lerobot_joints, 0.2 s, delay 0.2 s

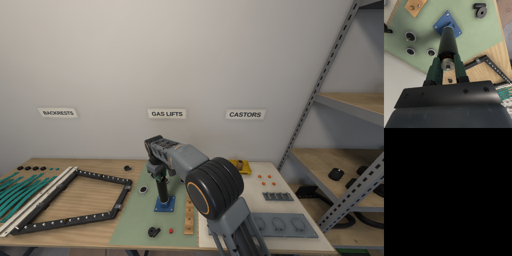R joints -39 32 78 0 69 159, 467 335 248, 0 1 -100, -87 49 0, 27. Torso joints 512. Base. Camera 31 169 766, 87 2 -49, 2 -100 0
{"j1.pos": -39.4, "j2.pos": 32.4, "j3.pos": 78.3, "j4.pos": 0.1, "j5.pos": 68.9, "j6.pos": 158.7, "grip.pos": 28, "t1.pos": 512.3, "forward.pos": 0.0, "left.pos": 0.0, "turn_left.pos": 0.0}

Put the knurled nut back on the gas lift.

{"j1.pos": -39.5, "j2.pos": 32.2, "j3.pos": 78.5, "j4.pos": 0.2, "j5.pos": 68.6, "j6.pos": 121.7, "grip.pos": 44, "t1.pos": 512.4, "forward.pos": 0.0, "left.pos": 0.0, "turn_left.pos": 0.0}
